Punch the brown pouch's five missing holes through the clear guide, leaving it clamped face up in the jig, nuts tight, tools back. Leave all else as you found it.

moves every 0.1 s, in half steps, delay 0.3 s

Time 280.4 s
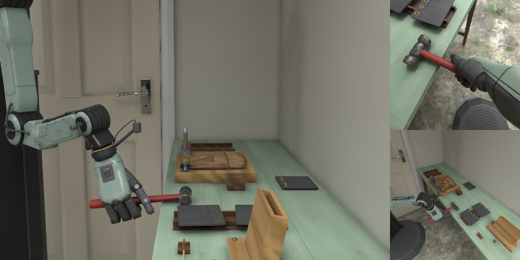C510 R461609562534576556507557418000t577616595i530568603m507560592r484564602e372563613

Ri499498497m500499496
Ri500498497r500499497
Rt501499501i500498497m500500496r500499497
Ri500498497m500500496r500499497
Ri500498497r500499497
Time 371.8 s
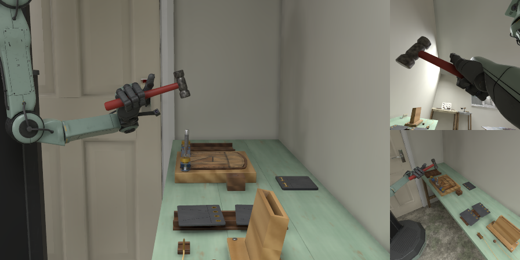C510 R462546610541517411478407471000t578615595i529544574m507545564r485544557e368564622

R514534443521506515500
R513546431525508518500
R511554421531508520500
R507560418535508520500
R505562418537506520500
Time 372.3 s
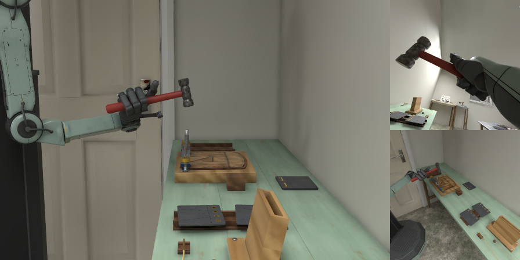C510 R464552601535530411485408463000t579615595i529544574m507545564r485544557e368564622

R501566422539504517500
R495566426541504515500
R493564429541502511500
R490562433544500507500
R490556443544500503500r499502499
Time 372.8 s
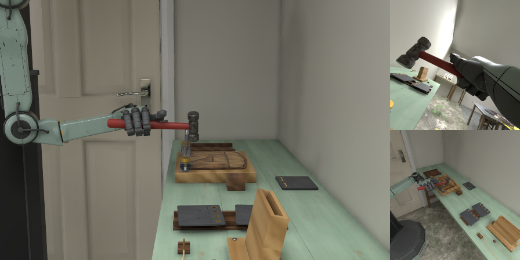C510 R465569581521559422499420440000t579615595i529544574m507545564r485544557e366564620

R489550451542498497500
R491542455539496491500
R493534459537496486500
R494522466537496484500
R496514470535496480500
